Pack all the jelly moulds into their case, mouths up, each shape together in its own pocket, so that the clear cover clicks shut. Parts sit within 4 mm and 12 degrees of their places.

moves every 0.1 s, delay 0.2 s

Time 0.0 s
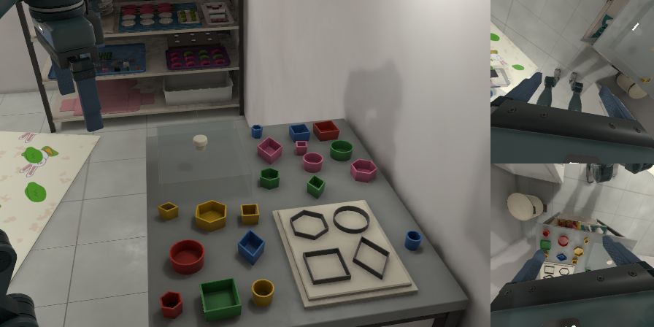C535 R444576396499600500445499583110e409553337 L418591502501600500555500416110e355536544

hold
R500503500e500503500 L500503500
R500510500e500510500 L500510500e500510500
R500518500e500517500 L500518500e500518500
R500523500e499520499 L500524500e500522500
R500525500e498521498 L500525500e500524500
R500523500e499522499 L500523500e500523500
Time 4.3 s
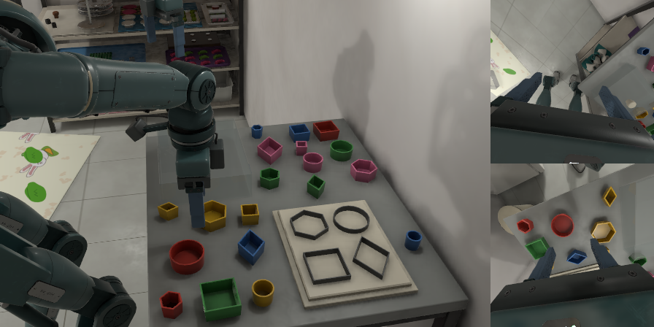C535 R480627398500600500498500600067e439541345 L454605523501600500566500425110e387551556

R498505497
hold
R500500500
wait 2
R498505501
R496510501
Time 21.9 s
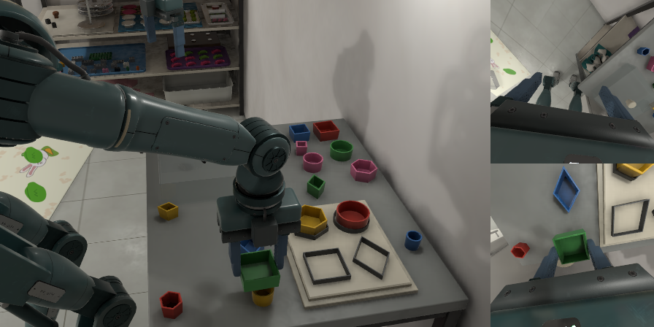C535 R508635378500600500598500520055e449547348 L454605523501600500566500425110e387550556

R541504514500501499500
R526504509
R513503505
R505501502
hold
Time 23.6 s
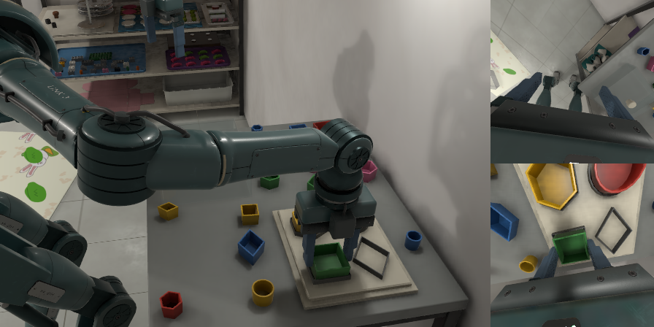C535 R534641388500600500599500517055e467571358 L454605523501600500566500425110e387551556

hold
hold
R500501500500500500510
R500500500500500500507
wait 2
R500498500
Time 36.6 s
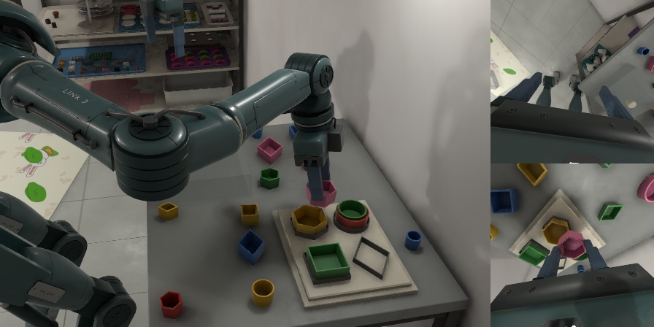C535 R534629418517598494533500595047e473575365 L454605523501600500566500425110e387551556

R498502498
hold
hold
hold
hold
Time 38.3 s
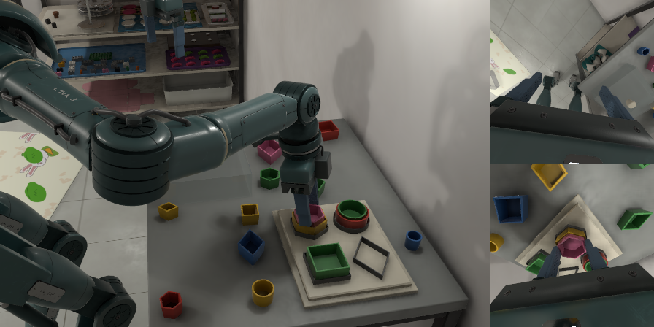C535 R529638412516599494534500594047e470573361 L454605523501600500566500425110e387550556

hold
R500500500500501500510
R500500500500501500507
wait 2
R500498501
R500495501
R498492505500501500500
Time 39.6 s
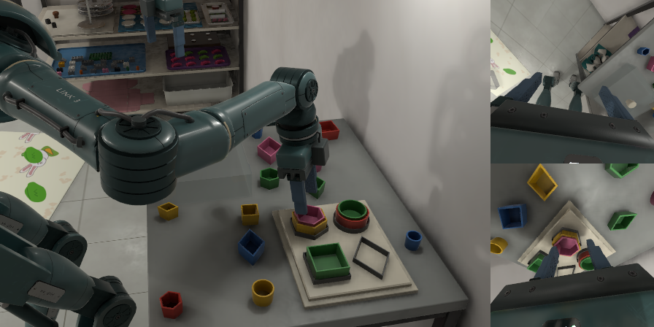C535 R527634418515599493539500592054e472575364 L454605523501600500566500425110e387550556

R485500558503516504500
R485500558503517504500
R486502557503517504500
R486505558504516503500
R487508554504514503500
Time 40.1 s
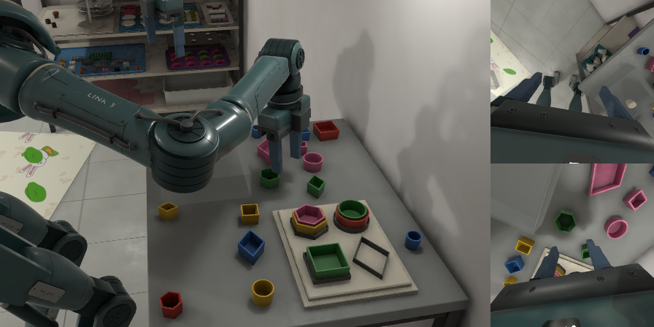C535 R520634447507600494564500577054e482586385 L454605523501600500566500425110e387550556

R489512545503512502500
R492512532503509502500
R495509518502505501500
R498505508
hold
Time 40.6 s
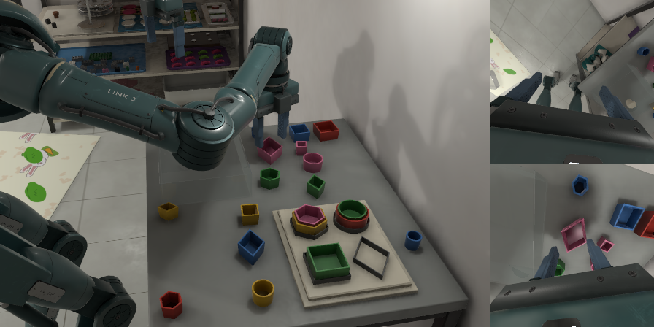C535 R515638472501600498580500561054e485593405 L454605523501600500566500425110e387550556

hold
hold
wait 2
R501504500
R502509499
R502512499
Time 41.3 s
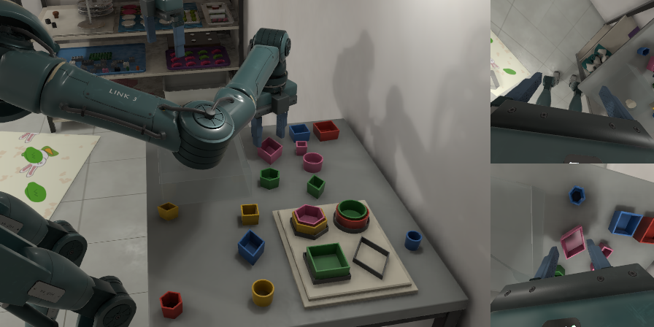C535 R514640475500600500581500558054e485594407 L454605523501600500566500425110e387551556

R501511500500500500496
R500507501
R500504501500500500496
R500502500
R500501500500500500496
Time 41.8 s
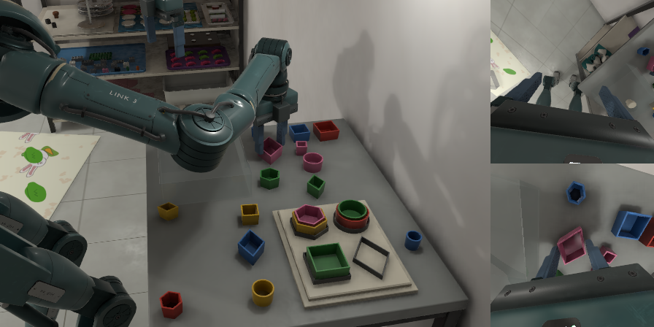C535 R515645475500600499581500558047e484595407 L454605523501600500566500425110e387551556

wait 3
R500500500500500500496
hold
hold
R501494497
R504487492
R510477480500499500500
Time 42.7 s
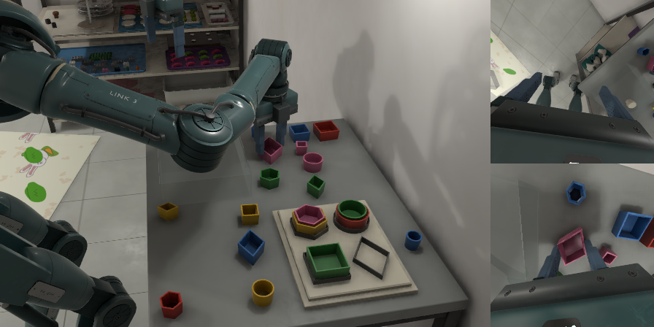C535 R515645475500600499581500558046e484595407 L454605523501600500566500425110e387551556

R515470466500498500500
R521471454500497500500
R525477446500497500500
R527488442500497501500
R527497441500497501500
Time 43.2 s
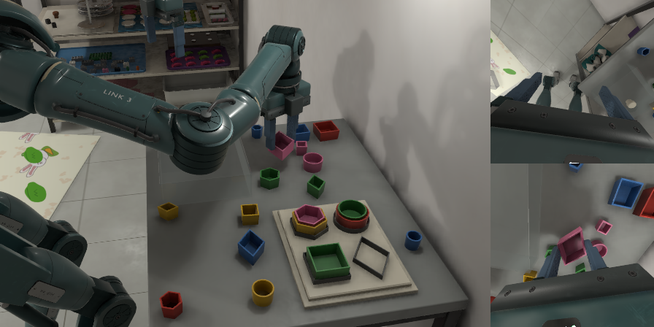C535 R521633461501600500580500561046e485589396 L454605523501600500566500425110e387551556

R528500441500497500500
R528500441499497500500
R527500441499496500500
R527500441500496500500
R526500442500497500500
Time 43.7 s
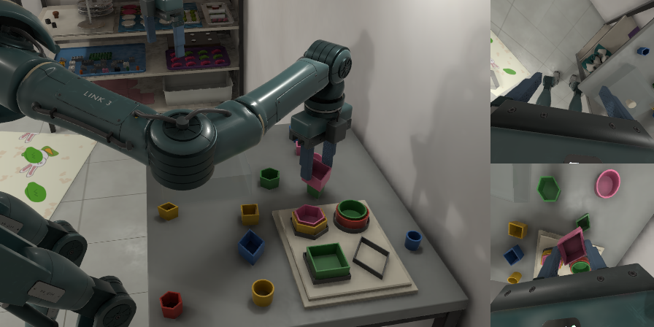C535 R536630430500600500576500565046e481582380 L454605523501600500566500425110e387551556

R525500444500497500500
R522501452500497500500
R518503461499498500500
R512507475
R506510488499499499500
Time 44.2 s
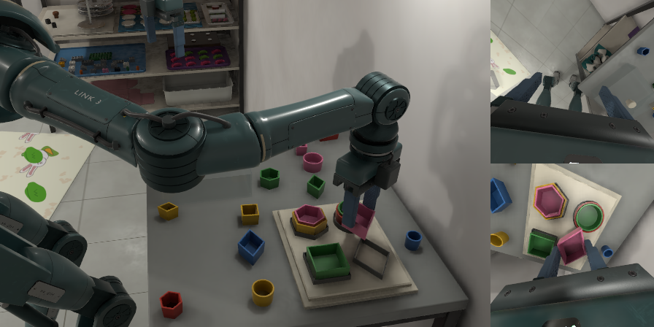C535 R548630402500600501572500569046e479579375 L454605523501600500566500425110e387551556

R502512496
R501512499
R500509501
R500505501
R500502501
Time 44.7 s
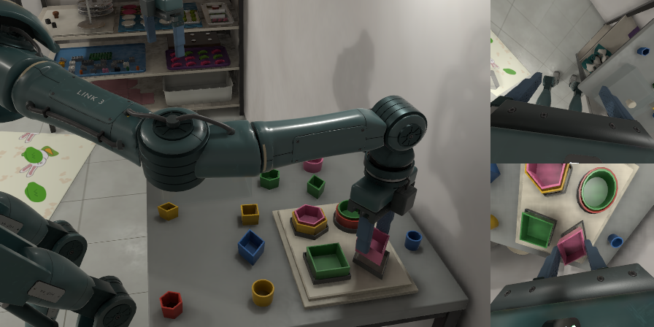C535 R553635392500600500571500570046e479580376 L454605523501600500566500425110e387550556

hold
hold
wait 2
R502503500
R504506500501499500500
R503509501
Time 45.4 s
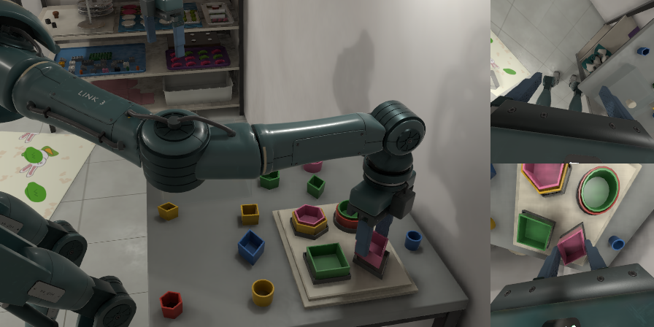C535 R553637392500600500571500570046e479581377 L454605523501600500566500425110e387551556

R501510500
R500509500
R500506500
hold
R500503500500500501500
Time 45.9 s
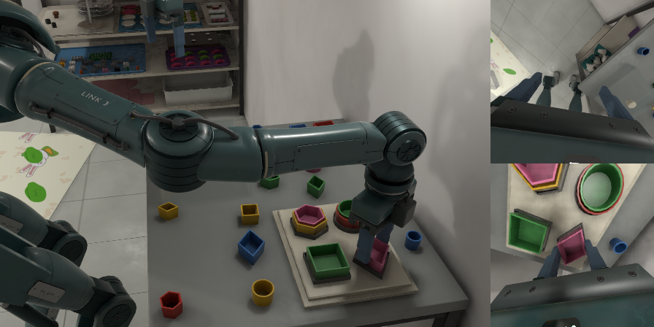C535 R554641392501600501570499571046e480582379 L454605523501600500566500425110e387550556

hold
hold
hold
R500503500500500500510
R500503500500500500507
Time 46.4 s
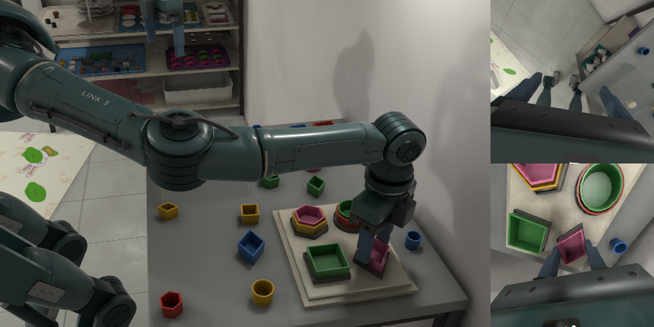C535 R554641392500600500570500571046e480582379 L454605523501600500566500425110e387551556

hold
hold
R499497500
R500494500
R500488500
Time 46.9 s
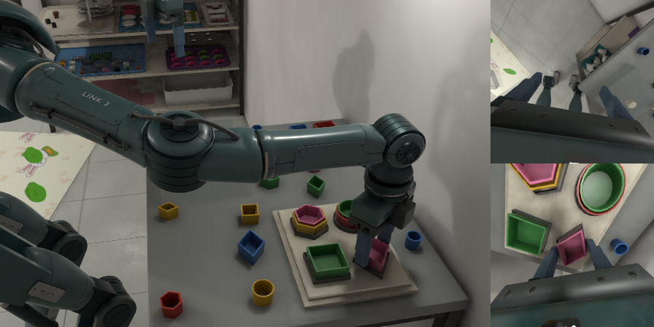C535 R554642392501600500570500571056e480583379 L454605523501600500566500425110e387551556

R499481502500501501500
R498482509501505501503
R496489520501511501500
R494496532502519501500
R491499545503527502500
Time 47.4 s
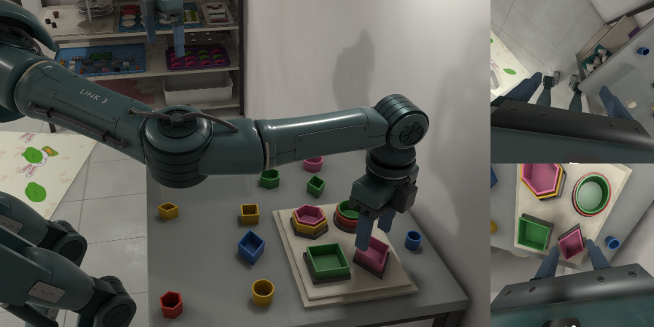C535 R553634395499600501574500567056e480580378 L454605523501600500566500425110e387550556

R490501553504531502500
R491501557504533501500
R492500557504534500500
R493500558504535500500
R495500558504535500500
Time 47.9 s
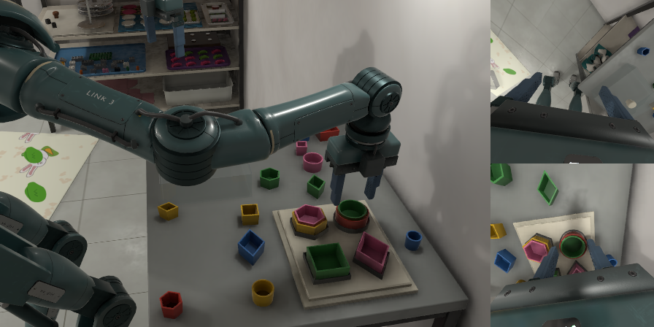C535 R549634421499600508598500520056e482583383 L454605523501600500566500425110e387550556

R496500558504534499500
R497500558504534498500
R498500558504534498500
R499500558504535497500
R500502558504535497500
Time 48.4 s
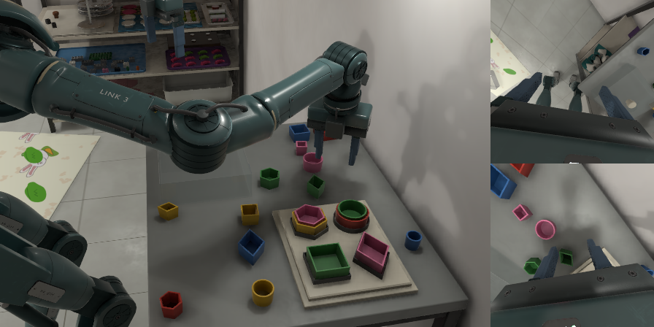C535 R546634449506599513593499464056e485587396 L454605523501600500566500425110e387550556

R501505558503534497500e498508547
R501508557502534496500
R501510552502531496500
R502509544502526496500
R502508531501519497500
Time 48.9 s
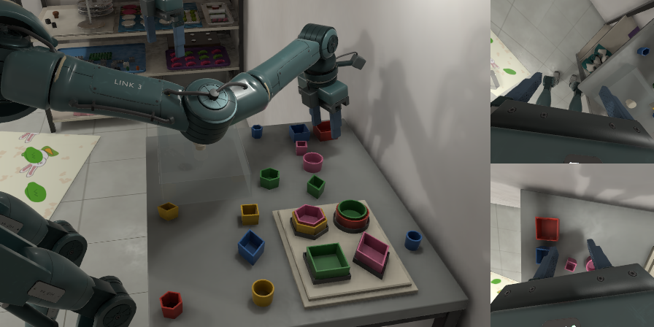C535 R547636480519598511554500416056e486591420 L454605523501600500566500425110e387550556

R502505517500511498500
R501502507500505499500
R500501502
hold
hold
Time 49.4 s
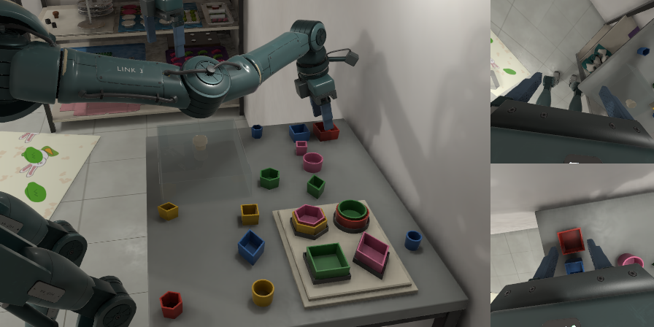C535 R548639495525597506525500403056e482589437 L454605523501600500566500425110e387550556

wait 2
R503502501
R505504501
R504505502
R504505501
R502507501
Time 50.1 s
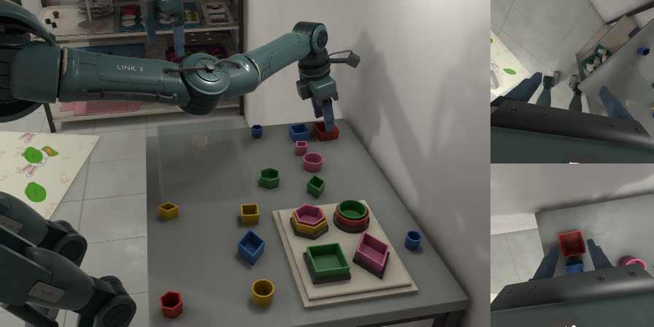C535 R549640496525597506526500403056e482588439 L454605523501600500566500425110e387550556

R501508501500500500496
R500506500
R500502500500500500496
R500501500
R500501500500500500496
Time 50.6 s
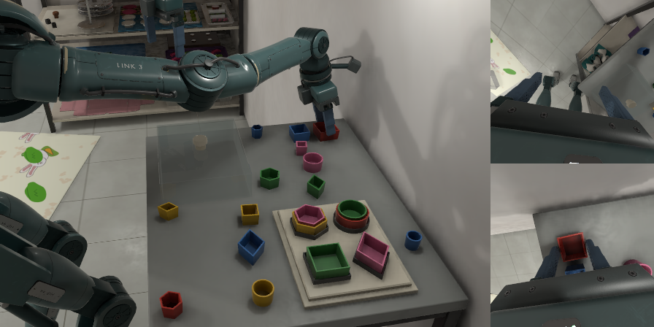C535 R550643496525597506526500403048e481588441 L454605523501600500566500425110e387550556

hold
hold
R500495496
R500488491500500500506
R498477477
R496470462501501500500
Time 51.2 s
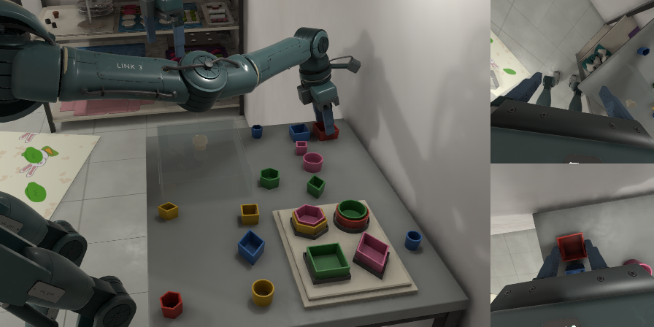C535 R550643496525597506526500403047e481588440 L454605523501600500566500425110e387551556

R494471447501502500500
R493477438
R492487433500502501500
R492495431
R491500431499502501500
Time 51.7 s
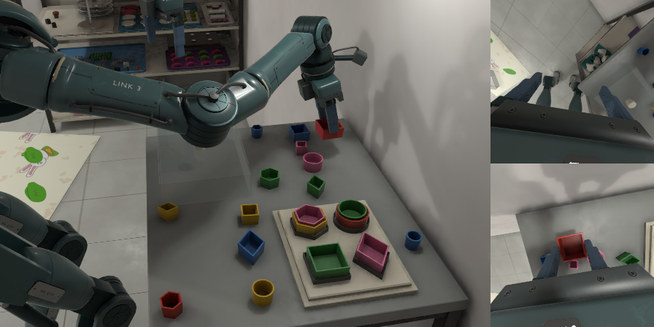C535 R547630474526596507524500403047e486590413 L454605523501600500566500425110e387551556

R491500432
R491500432500501500500
R492499431500501500500
R492499431500502501500
R491500433
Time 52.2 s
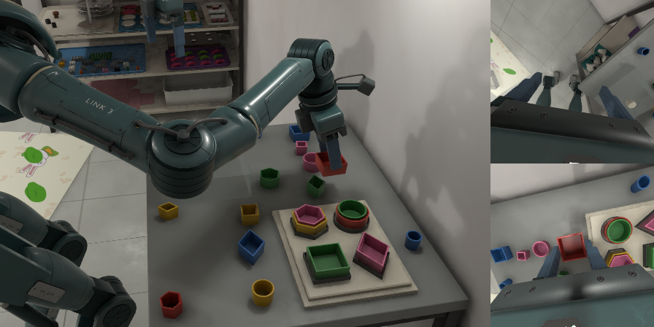C535 R542629438526596505522500402047e479586378 L454605523501600500566500425110e387551556

R491500433500501500500
R491500435
R493502443500501500500
R494505454
R496506470
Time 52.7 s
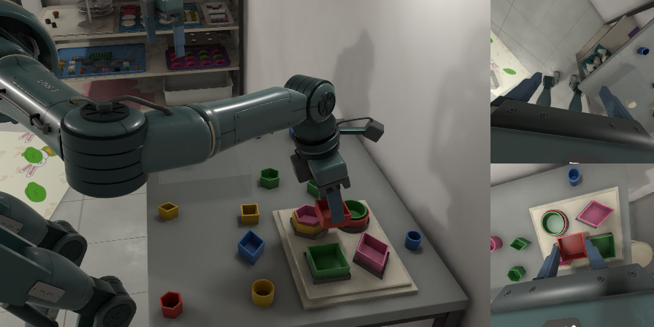C535 R537629402526596505519500402047e464563355 L454605523501600500566500425110e387551556

R498504485
hold
R500501499
hold
hold
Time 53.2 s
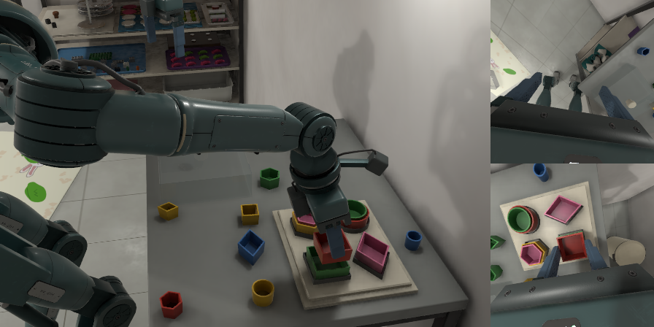C535 R535631388526596505518500402047e458554352 L454605523501600500566500425110e387551556

hold
R498502501
R497506501
R498509500
R499511500
R500511500
R500510500
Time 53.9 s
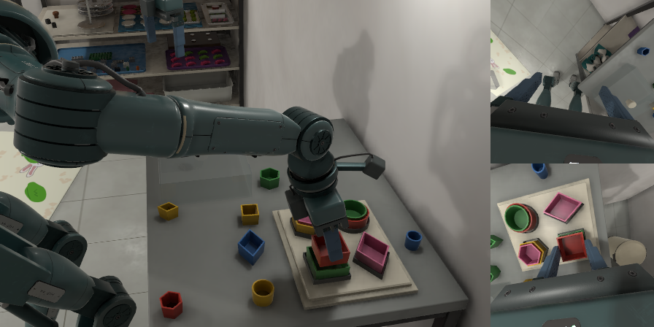C535 R534633388526596505518500402047e458554352 L454605523501600500566500425110e387550556

R500508500
R500505500
R500503500
R500501500
hold
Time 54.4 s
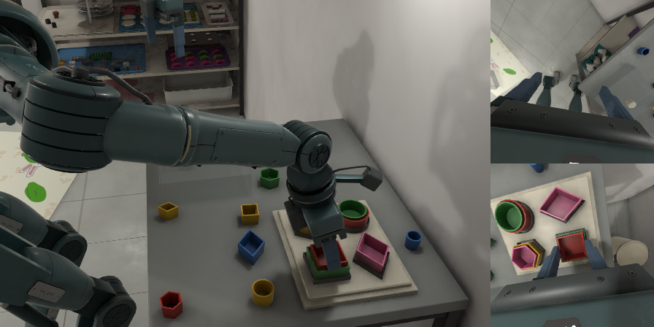C535 R534638388526596505518500402047e460556352 L454605523501600500566500425110e387550556

hold
hold
R500499500500500500510
R500499500500500500507
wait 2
R500498500
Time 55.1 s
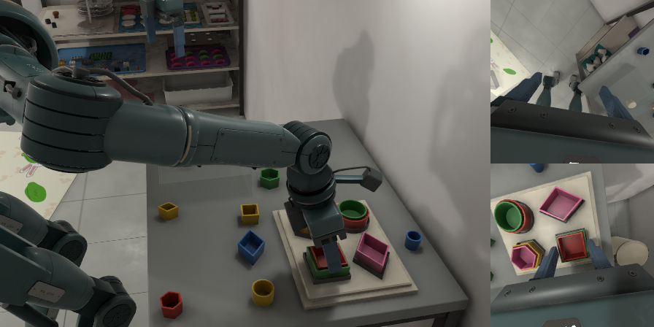C535 R534638388526596505518500402055e460556352 L454605523501600500566500425110e387550556

R500495501
R500492506500499500500
R501489515500498501500
R502491528500496502497
R503496544499494503500
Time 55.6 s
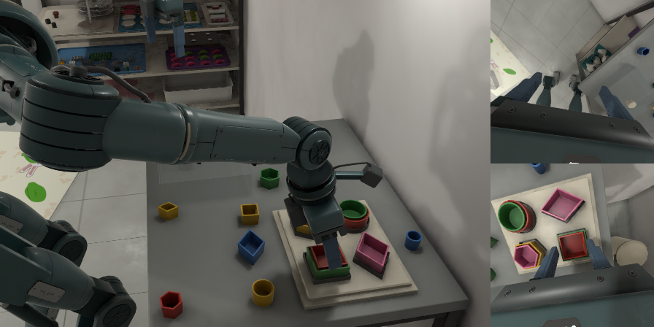C535 R534637388526596505518500402054e459555352 L454605523501600500566500425110e387550556

R503500555499492504500
R503501561498491505500
R503501564498491506500e530552541
R503501564498491506500e529543550
R503500564498491506500
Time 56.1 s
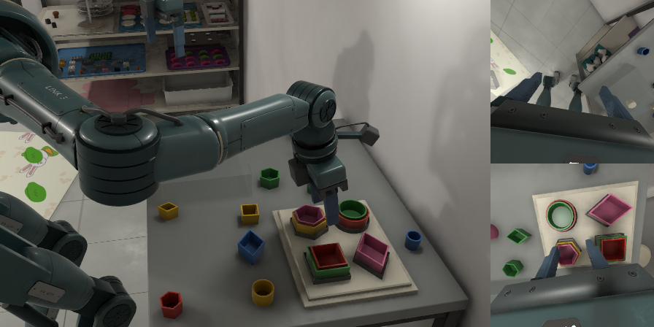C535 R535634413519598506531500405051e469574360 L454605523501600500566500425110e387550556

R502501564497491506500
R503503562497490506500
R502505560497491506500
R501508549497493505500
R500512535497494503500
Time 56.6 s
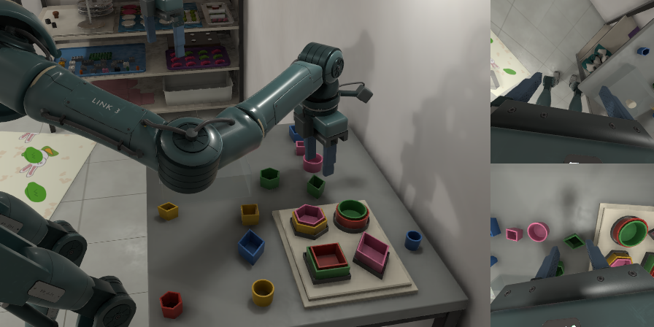C535 R538634447507600504547500412051e483590391 L454605523501600500566500425110e387550556

R500513520498496502500
R500509508
R501505502
hold
hold
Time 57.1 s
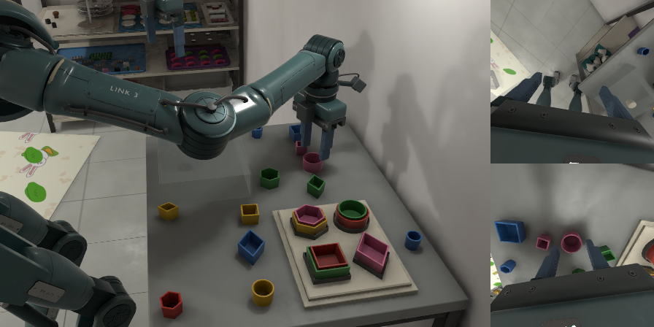C535 R538639463500600500555499416051e485592410 L454605523501600500566500425110e387550556

R500500500500500501500
hold
hold
hold
R499503500
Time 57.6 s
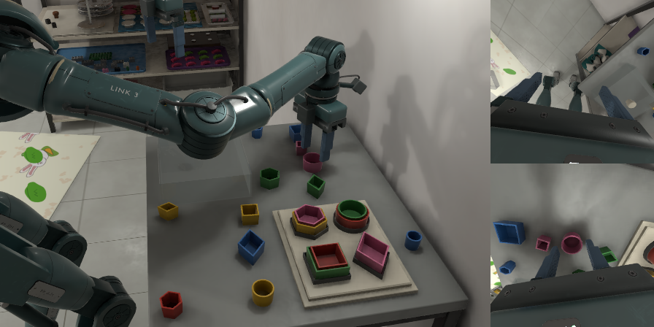C535 R538640463500600500555500416051e486592411 L454605523501600500566500425110e387550556

R498507500
R498509500
R499507500500500500496
R500505500
R500503500500500500496
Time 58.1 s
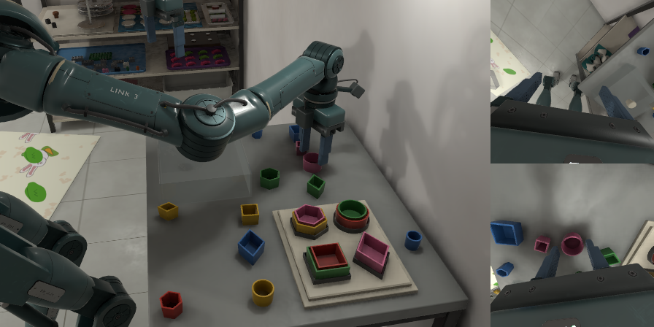C535 R538642463500600500555500416050e485593410 L454605523501600500566500425110e387550556

hold
R500501500500500500496
hold
hold
R500495498
R501488495
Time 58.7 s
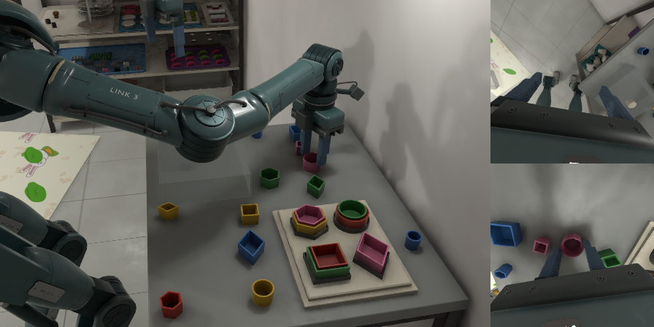C535 R538643463500600500555500416042e485593410 L454605523501600500566500425110e387550556

R505477484500501500506
R508470470
R512470453501500500500
R514477442
R516487435
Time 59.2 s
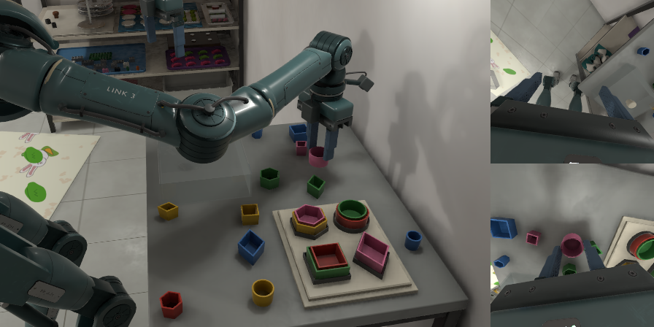C535 R540633454500600500554500416042e486590405 L454605523501600500566500425110e387550556

R516496435
R514502443
R511504454
R507504471
R503503486
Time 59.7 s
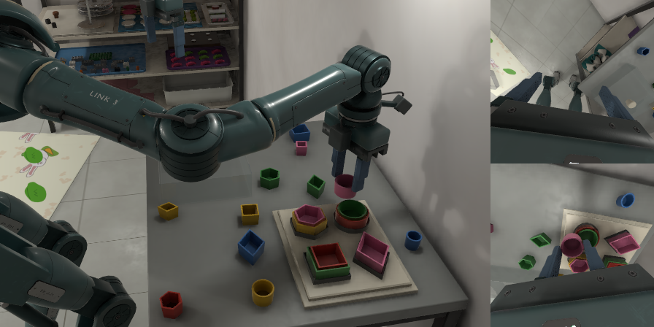C535 R548629421500600501554501416042e483584386 L454605523501600500566500425110e387550556

R501502495
hold
hold
hold
hold
R501502501
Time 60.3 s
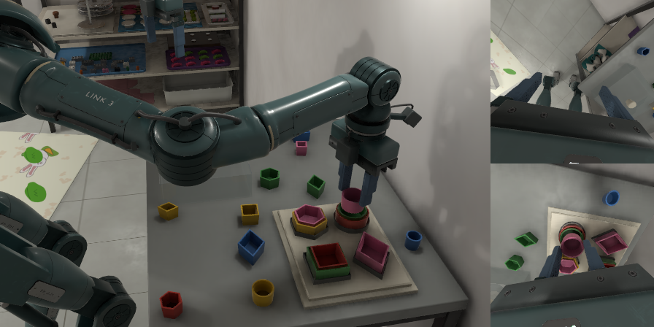C535 R549630416500600500554500416042e482583383 L454605523501600500566500425110e387550556

R502506501
R501510500
R500512500
R500511500
R500511500
R500509500
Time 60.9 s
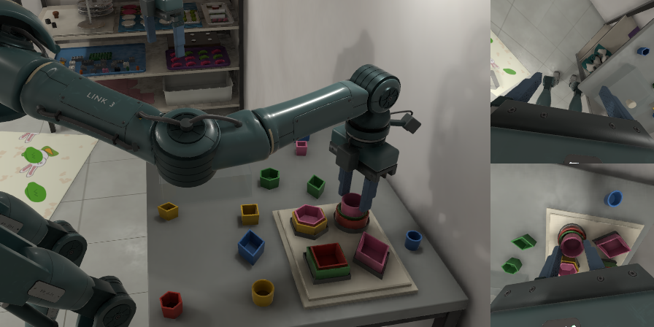C535 R550634416500600500554500416042e482584384 L454605523501600500566500425110e387550556

R500506501
hold
R500501500
hold
hold
